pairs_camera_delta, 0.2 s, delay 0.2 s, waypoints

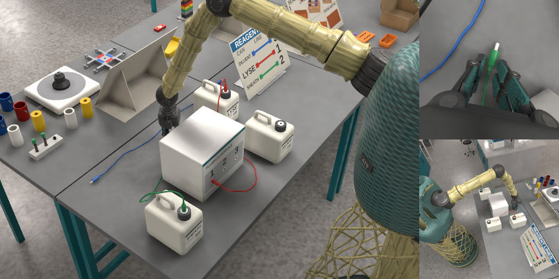R -158 -14 2060, 2 67 75, 99 8 -9, 25. Base. Camera 1396, 0 -74 -67

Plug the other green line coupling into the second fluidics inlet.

position x=+1 y=+1 z=+2 grip=-10 | base forward=+1 left=+0 turn_left=+0.0
